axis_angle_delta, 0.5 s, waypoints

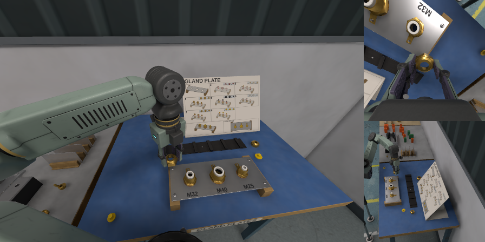R 503 -7 989, 0 0 -100, -53 85 0, 38. Base. Camera 243 -11 1324, 81 -11 -58, -13 -99 0

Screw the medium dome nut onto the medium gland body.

position: -5.0 -5.7 0.2; rotation: 0.00 0.01 1.00 38.3; gripper: 3.3
base: 0.0 0.0 0.0
